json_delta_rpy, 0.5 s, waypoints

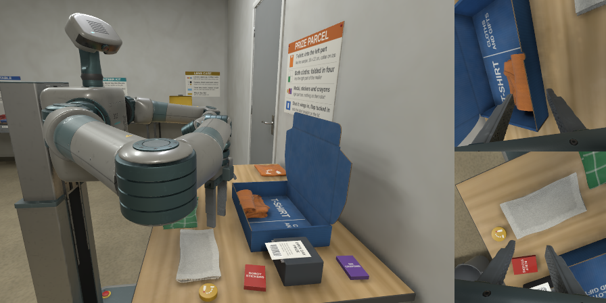R 443 -260 932, 0 0 -100, 50 86 0, 59. L 516 85 903, 54 0 -84, -84 4 -54, 63. Base. Camera 386 -908 1302, 13 96 -26, 99 -13 1

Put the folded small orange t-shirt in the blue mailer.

{"right": {"position": {"x": 0.2, "y": -0.1, "z": -0.1}, "rotation": {"roll": -0.1, "pitch": 0.0, "yaw": 0.0}}, "left": {"position": {"x": -1.4, "y": -0.2, "z": 45.6}, "rotation": {"roll": 5.7, "pitch": 12.0, "yaw": -13.7}, "grip": 0.58}}
